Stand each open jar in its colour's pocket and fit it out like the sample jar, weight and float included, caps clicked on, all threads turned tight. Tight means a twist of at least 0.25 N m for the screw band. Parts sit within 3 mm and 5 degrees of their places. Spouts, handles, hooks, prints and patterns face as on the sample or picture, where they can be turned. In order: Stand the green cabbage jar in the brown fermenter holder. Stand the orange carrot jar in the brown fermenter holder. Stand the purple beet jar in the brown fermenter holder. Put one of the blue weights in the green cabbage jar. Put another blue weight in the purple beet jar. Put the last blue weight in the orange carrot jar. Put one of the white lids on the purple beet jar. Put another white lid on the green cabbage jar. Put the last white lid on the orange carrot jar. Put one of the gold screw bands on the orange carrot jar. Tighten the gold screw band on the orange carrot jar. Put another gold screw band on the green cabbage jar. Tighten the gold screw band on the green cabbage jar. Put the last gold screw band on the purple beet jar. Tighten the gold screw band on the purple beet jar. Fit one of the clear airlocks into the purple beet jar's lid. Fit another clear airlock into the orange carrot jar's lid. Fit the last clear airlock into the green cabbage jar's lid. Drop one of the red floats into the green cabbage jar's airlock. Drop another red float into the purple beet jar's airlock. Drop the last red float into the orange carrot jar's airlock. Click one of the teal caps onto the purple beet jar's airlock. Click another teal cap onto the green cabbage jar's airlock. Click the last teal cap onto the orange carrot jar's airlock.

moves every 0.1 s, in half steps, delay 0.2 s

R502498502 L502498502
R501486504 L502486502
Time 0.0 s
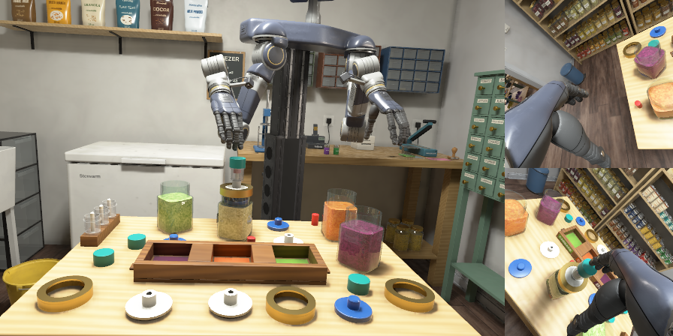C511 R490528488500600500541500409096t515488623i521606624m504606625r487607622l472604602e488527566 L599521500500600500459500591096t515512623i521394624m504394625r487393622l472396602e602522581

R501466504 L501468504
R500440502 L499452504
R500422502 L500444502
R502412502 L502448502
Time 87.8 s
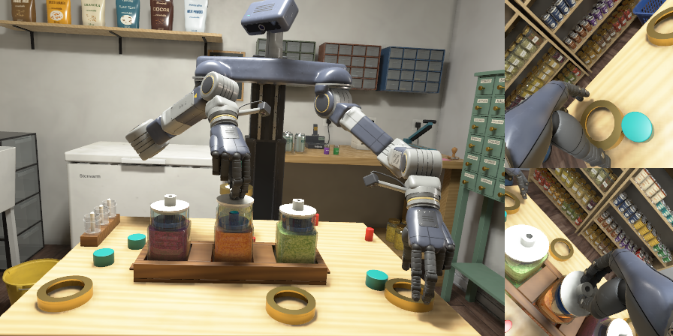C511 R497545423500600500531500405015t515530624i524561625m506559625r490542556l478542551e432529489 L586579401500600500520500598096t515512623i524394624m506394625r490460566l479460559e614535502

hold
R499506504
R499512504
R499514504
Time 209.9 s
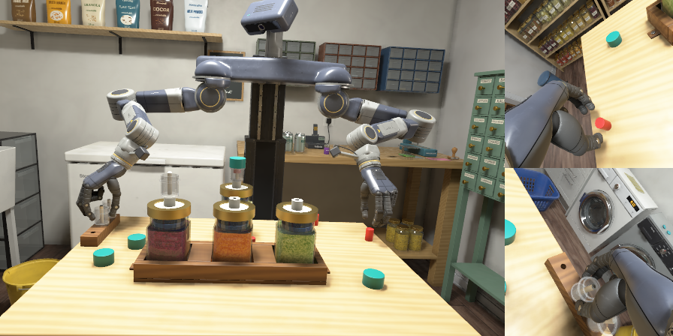C511 R408576464500600500416500445032t516521625i524568626m506568625r490540566l478539559e394507547 L590574474499600501471499596041t515481624i523426626m506425625r490460566l479461559e646513547

Rt501518496i498493498m500493497r500500498l501500498
Rt503530491i498488496m500488495r500500497
Rt503531489i498485495m500486494l501501497
Rt503531490i498483495m499484494r500500497
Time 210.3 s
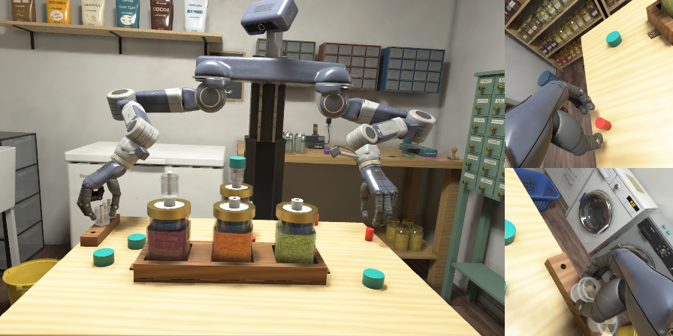C511 R408576464500600500416500445028t515524624i524567625m506567625r490540564l479539558e394507547 L590574474499600501471499596041t515481624i523426626m506425625r490460566l479461559e646513547

Rm499484494r500500497l501500498
Rl500500498
Rm500485494r500500497l500500498
R500492502
R500482502r500501497l500501498
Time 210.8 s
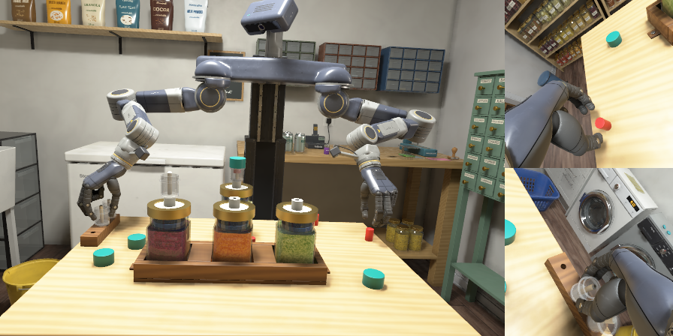C511 R408576464500600500416500445027t516524624i524566626m506566625r490540561l479540555e394507547 L590574474499600501471499596041t515481624i523426626m506425625r490460566l479461559e646513547

R502470502
R506460501
R533446497500488500500r500501498l500501498e497470491
R564436490500476500500e497462477
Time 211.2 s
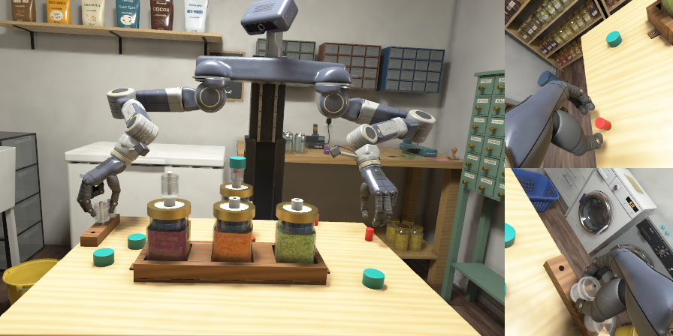C511 R408571464500600500416500446027t516524624i524566626m506566625r490541558l478541552e394505547 L590574474499600501471499596041t515481624i523426626m506425625r490460566l479461559e646513547

R585440485500472500500e500468460
R594448482500472500500r500502499e502476448
R596454478500470500500e507478440
R597458474500470500500e511482431
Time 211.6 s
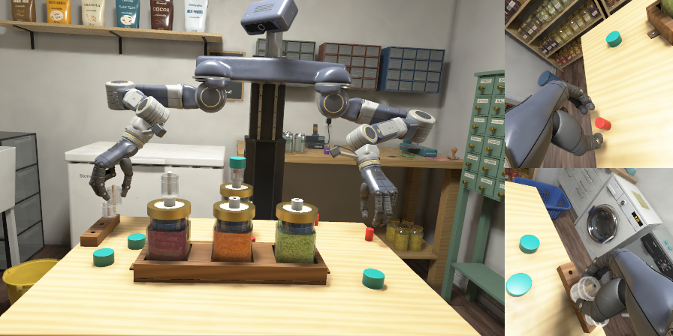C511 R426557461500600500428500430027t516524624i524566626m506566625r490542556l478542551e394497539 L590574474499600500471499596041t515481624i523426626m506425625r490460566l479461559e646513547

R595460472500472500500e518484422
R594460470500472500500e520484424
R594462466500472500500e526484421
R593464462500470498500e536486421
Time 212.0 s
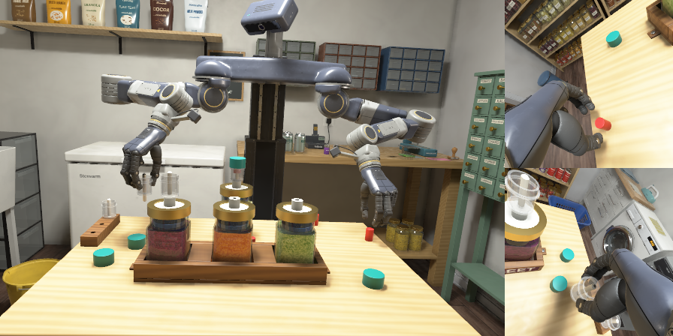C511 R444549455499600500443500418027t516524624i524566626m506566625r490543555l478542551e397493523 L590574474499600500471499596041t515481624i523426626m506425625r490460566l479461559e646513547

R591466457500470498500e542482423
R590468453498472500500e544486426
R588468451498472500500e547488430
R587470448500472500500e550488435
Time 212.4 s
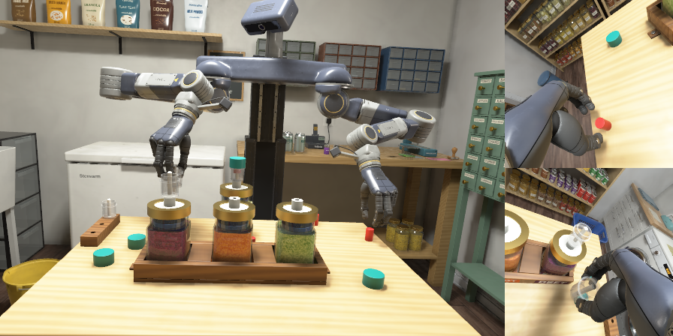C511 R465542446500600500463500407027t516524624i524566626m506566625r490543555l478542551e406490506 L590574474499600501471499596041t515481624i523426626m506425625r490460566l479461559e646513547

R585470444500470500500e554492439
R582472442498470498500e555496446
R571480448498474498500e549500455
R559486456498476500500e542504464
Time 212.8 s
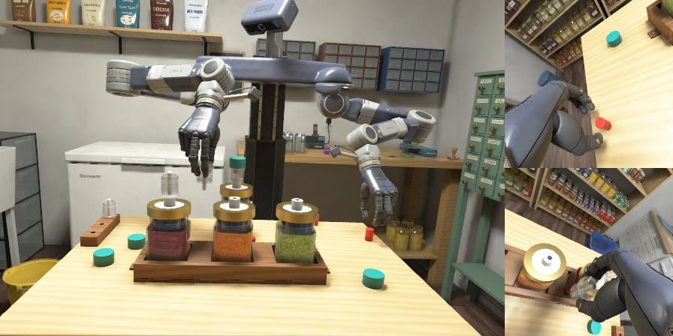C511 R486535431500600500488500401027t516524624i524566626m506566625r490543555l478542551e418488492 L590574474499600501471499596041t515481624i523426626m506425625r490460566l479461559e646513547

R544496466498480500500e532504475
R528502478498484500500
R512502490500490498500
R502500498500496498500
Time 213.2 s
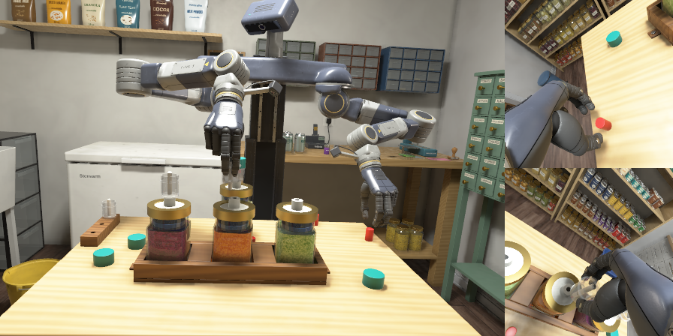C511 R496534424500600500502500400027t516524624i524566626m506566625r490543555l478542551e425488486 L590574474499600501471499596041t515481624i523426626m506425625r490460566l479461559e646513547

hold
hold
hold
hold
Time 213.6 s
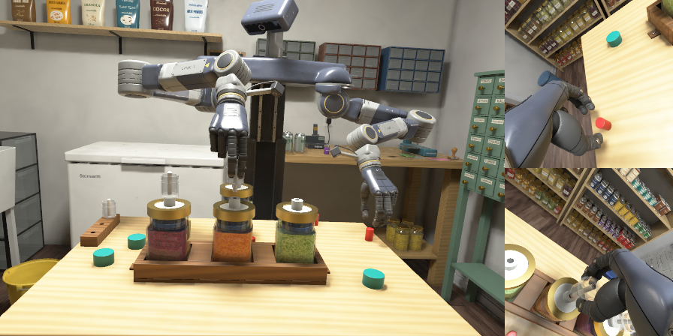C511 R497534423500600500505500400027t516524624i524566626m506566625r490543555l478542551e425489486 L590574474499600500471499596041t515481624i523426626m506425625r490460566l479461559e646513547

R497500504
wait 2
R498498502
hold
R498500502t503535486i497481493m500483493
R500504502496500499500t504541482i497478491m500480491
R499510504494500497500t504542481i497477491
